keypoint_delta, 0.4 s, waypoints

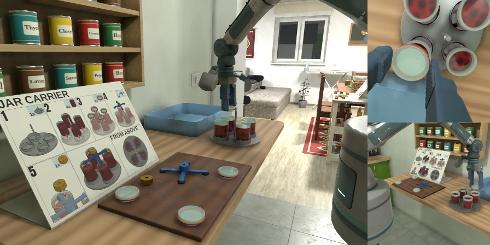R 180 230 1151, 5 100 4, -58 6 -82, 56. Base. Camera 361, 0 25 97, 100 0 0

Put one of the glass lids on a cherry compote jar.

R499503499496500492509499510 B500500500
